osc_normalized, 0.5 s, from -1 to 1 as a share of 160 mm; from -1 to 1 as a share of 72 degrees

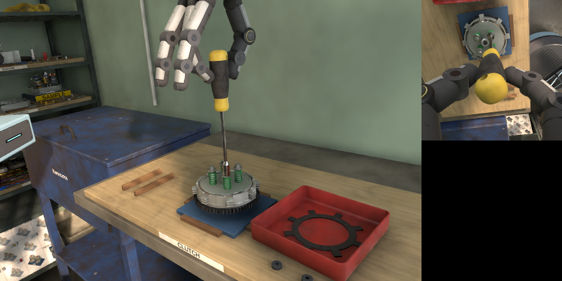R 702 -28 308, 0 0 -100, -77 -64 0, 27, tips 0 -27 175, 30 95 176, 0 24 177, -30 95 176. Camera 723 -590 371, -7 94 -32, 100 5 -7

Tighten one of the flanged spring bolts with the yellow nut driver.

[0.001, 0.004, 0.001, 0.000, 0.000, -0.425, 0.81, 0.000, -0.092, 0.030, 0.000, 0.000, 0.000, 0.000, 0.125, 0.051, 0.000, 0.000, 0.000]
